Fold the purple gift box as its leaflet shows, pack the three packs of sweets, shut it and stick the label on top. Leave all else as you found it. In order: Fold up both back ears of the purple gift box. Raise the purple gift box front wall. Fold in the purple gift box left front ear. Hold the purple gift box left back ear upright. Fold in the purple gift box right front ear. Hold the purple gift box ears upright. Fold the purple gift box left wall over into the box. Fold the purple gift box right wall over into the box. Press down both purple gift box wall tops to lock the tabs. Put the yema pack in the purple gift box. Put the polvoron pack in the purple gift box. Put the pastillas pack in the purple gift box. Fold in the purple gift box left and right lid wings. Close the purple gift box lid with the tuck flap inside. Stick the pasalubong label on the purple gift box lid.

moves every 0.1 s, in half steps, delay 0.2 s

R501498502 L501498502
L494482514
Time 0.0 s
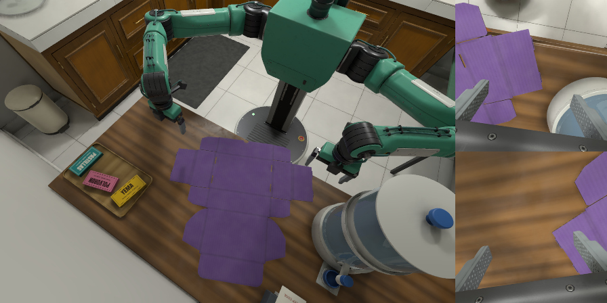C562 R448678369500600501584501446110e434635459 L584669315500600500584500446110e676627326

L482458533
L487442524
L508438489
L518456473
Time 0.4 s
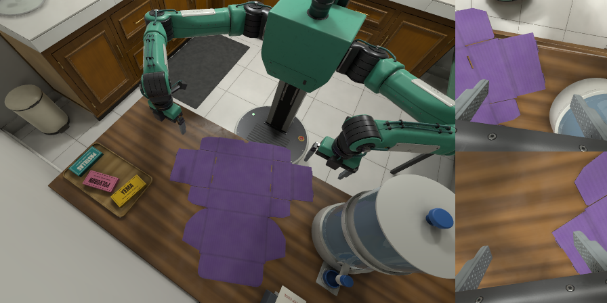C562 R447678369500600501584501446110e434635459 L582661319500600499584499446110e674624325

L514478482
hold
hold
hold
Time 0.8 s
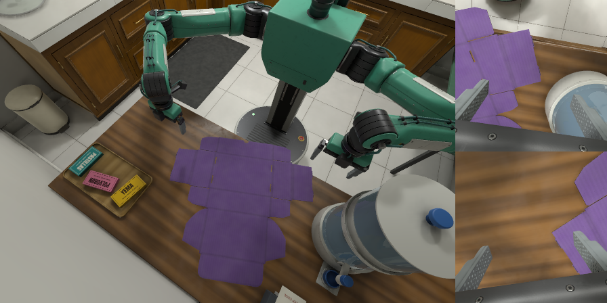C562 R448678369500600501584501446110e434635459 L585657315500600500584500446110e675623326

hold
hold
L502498504
hold
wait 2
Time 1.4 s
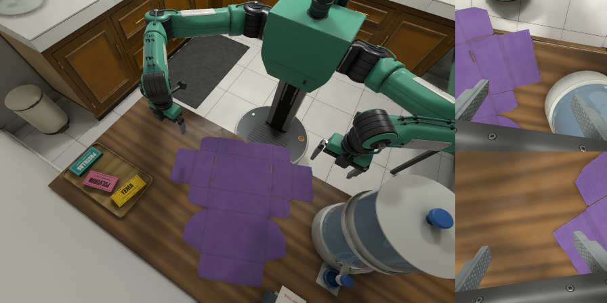C562 R448678369500600501584501446110e434635459 L585657316500600500584500446110e675623326

R501496502 L501494502
R501488502e500492496 L501488502e497486499
R501478502e500480496 L499478503e497474499
R501468502e501468497 L500468504e497466499
R502460504e501462497 L502460504e497462499
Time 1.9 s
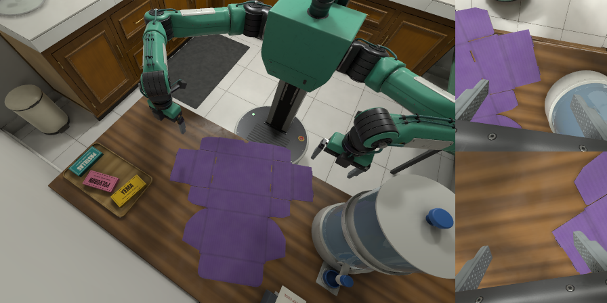C562 R447676369500600501584501446110e434633459 L584654315500600500584500446110e675620326

R501450502e502456495 L501450502e495456498
R501442502e502452495 L501440502e495452498
R501444502e502454495 L501444502e495454498
R501450502e502456495 L501450502e496456497
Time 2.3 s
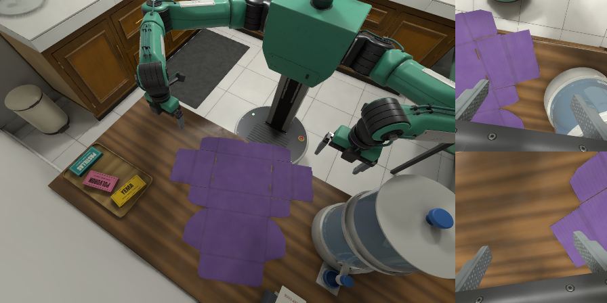C562 R447665369500600501584501446110e434624459 L585643316500600500584500446110e675611326

R501454502e500458496 L501456502e496456497
R501452502e500454496 L501452502e497454499
R501454502e500456496 L501454502e497456499
R502458504e500460496 L501458502e497458499
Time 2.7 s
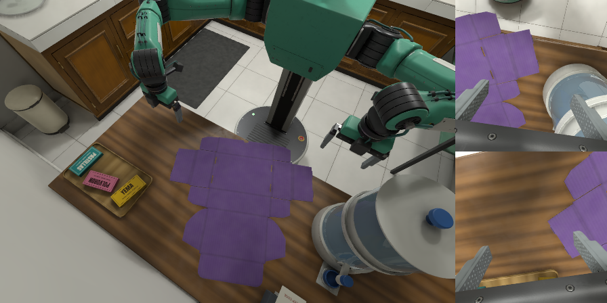C562 R447656369500600501584501446110e434615459 L584635316500600500584500446110e675601326

R502456504e500460496 L501456502e496460497
R501452502e500456496 L501452502e496456497
R501452502e502454495 L502452504e496454497
R501454502e502454495 L502454504e497454499
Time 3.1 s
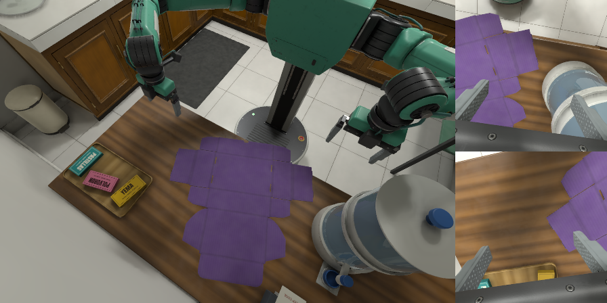C562 R447647369500600501584501446110e434606459 L584626315500600500584500446110e675592326

R501456502e500458496 L501456502e497458499
R501456502e502460495 L501456502e495460498
R501458502e500462496 L501458502e495462498
R501460502e500464496 L501460502e496462497
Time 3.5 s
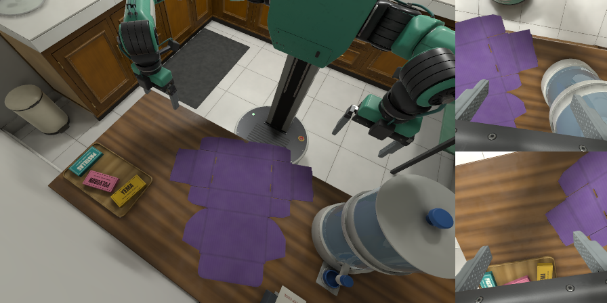C562 R447638369500600501584501446110e434596459 L585617316500600500584500446110e675583326

R502456504e500460496 L501456502e496458497
R502452504e500454496 L502452504e496454497
R502452504e502454495 L502452504e496454497
R501452502e502454495 L502454504e495454498
